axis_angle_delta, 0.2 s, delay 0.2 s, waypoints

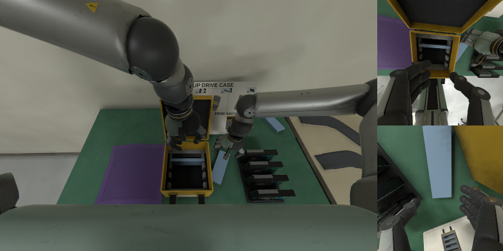R 407 -188 877, 1 -2 -100, 42 91 -1, 81, tips 0 -51 145, 23 48 147, 0 48 147, -23 49 147. L 342 4 1106, 0 -11 -99, 2 -99 11, 37, tips 0 28 145, 23 -26 147, 0 -27 146, -23 -27 147. Base. Head 0 55. Camera 127 0 1504, 57 0 -82, 0 -100 0

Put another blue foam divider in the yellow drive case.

right position: 0.0 0.0 -1.2; rotation: -0.07 0.93 0.36 0.1; gripper: 8.2; thumb: 0.0 0.0 0.0; index: 0.0 0.0 0.0; middle: 0.0 0.0 0.0; ring: 0.0 0.0 0.0
left position: 0.1 -0.1 0.1; gripper: 3.8; thumb: 0.0 0.0 0.0; index: 0.0 0.0 0.0; middle: 0.0 0.1 0.0; ring: 0.0 0.0 0.0
base: 0.1 0.0 0.0
